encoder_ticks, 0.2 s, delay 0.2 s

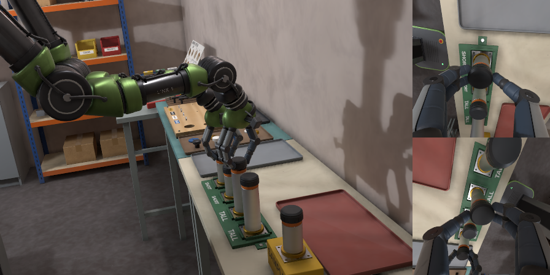R joints -20 26 67 6 -60 169, 628 -16 1000, -11 -5 -99, -87 -48 12, 35, tips 0 -26 145, 12 27 146, -12 26 146. L joints -6 13 76 -8 -51 -167, 606 178 948, -3 0 -100, 100 7 -3, 36, tips 0 27 145, 12 -26 146, -12 -27 146. Torso joints 833. Base. Camera 501 -1073 1439, 5 94 -33, 99 -9 -10
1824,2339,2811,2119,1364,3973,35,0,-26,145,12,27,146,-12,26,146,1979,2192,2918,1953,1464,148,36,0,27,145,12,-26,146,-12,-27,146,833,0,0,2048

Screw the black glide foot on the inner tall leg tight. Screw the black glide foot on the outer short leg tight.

1832,2342,2806,2197,1344,3821,34,0,-27,145,12,28,146,-12,27,146,1962,2199,2911,1851,1432,323,34,0,28,145,12,-27,146,-12,-28,146,833,0,0,2048
